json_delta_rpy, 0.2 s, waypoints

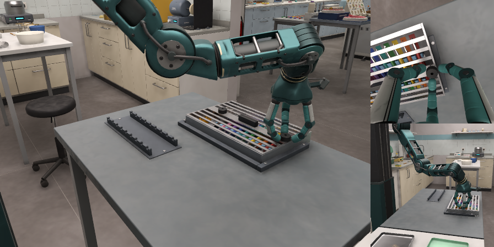R 547 -192 55, 0 -1 -100, -73 -68 0, 31, tips 0 -24 152, 21 12 152, -21 12 152. Base. Camera -57 -603 402, 53 74 -42, 81 -59 -2

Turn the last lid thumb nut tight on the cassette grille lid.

{"arm": {"position": {"x": 0.3, "y": -0.6, "z": 0.4}, "rotation": {"roll": 0.0, "pitch": 0.1, "yaw": 25.3}, "thumb": {"thumb_x": 0.0, "thumb_y": 1.5, "thumb_z": 0.0}, "index": {"index_x": -1.4, "index_y": -1.0, "index_z": 0.0}, "middle": {"middle_x": 1.5, "middle_y": -0.8, "middle_z": 0.0}}}
